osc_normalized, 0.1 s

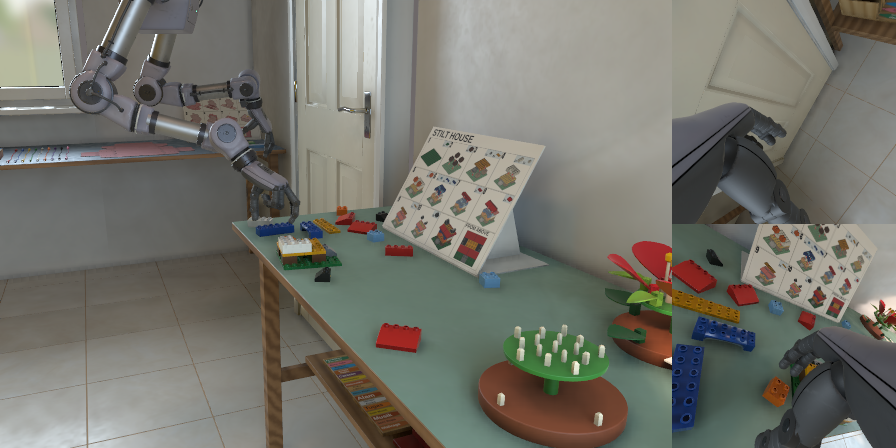R 272 -334 72, 0 0 -100, 96 -27 0, 76, tips 15 1 124, 25 92 125, 5 93 126, -11 40 66, -27 38 59. L 218 358 152, -47 26 -85, -88 -3 48, 96, tips 15 12 123, 26 -105 124, 5 -106 125, -16 -106 122, -39 -101 104. Base. Camera 240 -1733 428, 13 96 -26, 99 -13 0

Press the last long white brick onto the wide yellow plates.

[0.000, 0.000, 0.000, 0.000, 0.000, 0.000, -0.60, 0.000, 0.000, 0.000, 0.000, 0.000, 0.000, 0.000, 0.000, 0.000, 0.000, 0.000, 0.000, 0.000, 0.000, 0.000, 0.000, 0.000, 0.000, 0.000, 0.000, 0.000, -1.00, 0.000, 0.000, 0.000, 0.000, 0.000, 0.000, 0.000, 0.000, 0.000, 0.000, 0.000, 0.000, 0.000, 0.000, 0.000, -0.057, 0.160, 0.000]
